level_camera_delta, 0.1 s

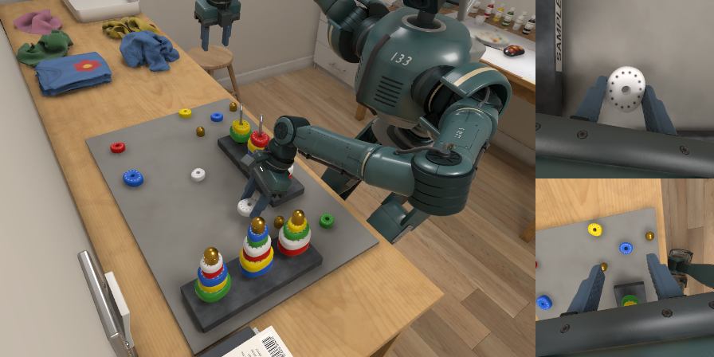R -119 445 1002, -12 98 17, 80 0 60, 54. L 0 636 576, -37 91 -16, -42 -1 91, 44. Base. Camera 700, 4 69 72, 100 -6 0

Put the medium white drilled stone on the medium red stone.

R500500500 L502457526500527500491 B500500500
